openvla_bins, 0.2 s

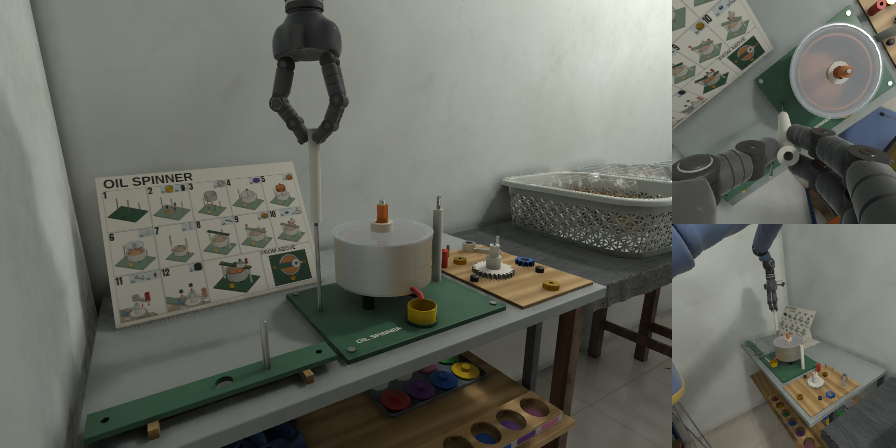R -41 -156 646, 4 97 26, 97 2 -23, 6, tips 0 -15 176, 15 11 178, -15 14 178. Base. Camera 353, -4 -97 -25

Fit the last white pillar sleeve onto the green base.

125 149 134 127 128 126 0 128 128 128 128 128 128 128 128 128 128 128 128
